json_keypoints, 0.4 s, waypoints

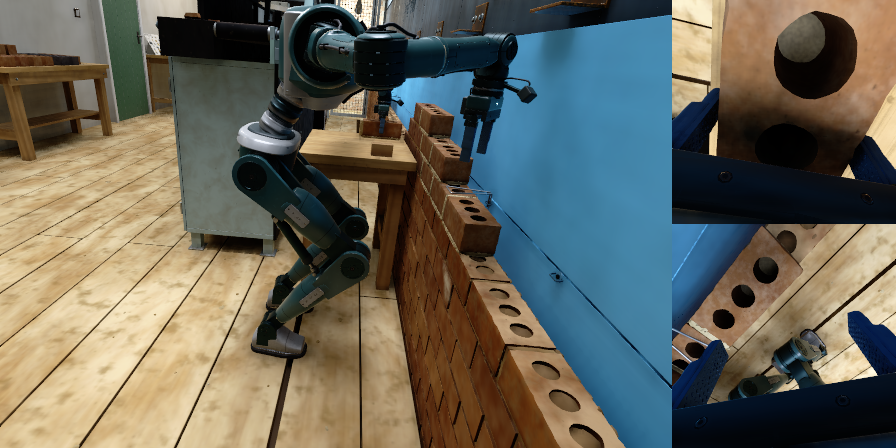R 402 -343 806, 0 0 -100, -54 -84 0, 110. L 271 750 661, -1 0 -100, 0 -100 0, 101. Base. Camera 124 -1209 979, -2 92 -40, 100 5 7
{"right": {"points": [402.4, -342.4, 925.8, 437.1, -287.8, 805.6, 366.8, -397.2, 806.0]}, "left": {"points": [272.6, 750.9, 780.6, 271.4, 689.8, 660.8, 271.4, 811.1, 660.4]}, "base": [0.0, 0.0, 0.000]}

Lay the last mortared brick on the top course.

{"right": {"points": [402.3, -341.7, 925.8, 437.0, -287.1, 805.6, 366.7, -396.5, 806.0]}, "left": {"points": [272.4, 750.9, 772.6, 271.3, 689.8, 652.8, 271.4, 811.1, 652.4]}, "base": [-0.1, -0.3, 0.000]}
